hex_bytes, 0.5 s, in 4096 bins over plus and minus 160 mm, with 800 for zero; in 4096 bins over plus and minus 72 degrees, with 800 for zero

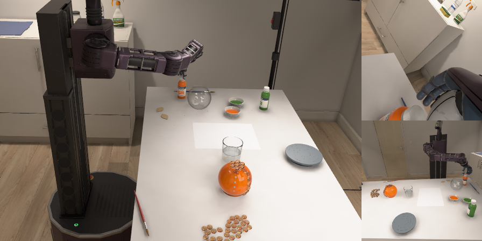R 36 771 1816, 0 100 0, -46 0 89, 38, tips 13 14 105, 17 65 105, 3 64 106, -11 65 102, -23 67 92. Camera 1658, 2 50 87, 100 -4 0

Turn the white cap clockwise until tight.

7FC8067FA800800800AB27FD8477FF8007BF8008047B37FF8007C18008087B67F8
